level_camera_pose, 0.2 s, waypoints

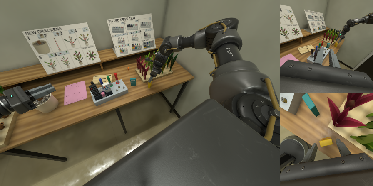R 89 555 589, -24 97 8, 32 0 95, 62. L -395 332 287, 60 21 77, 79 0 -61, 19. Base. Head -32 52. Camera 658, 0 79 62, 100 0 0
R522639397476597508532500595062 L401583322560521577579500439019 B500500500 E500500

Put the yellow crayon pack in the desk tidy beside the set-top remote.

R522641397475596509531500595062 L401583322560522577579500439019
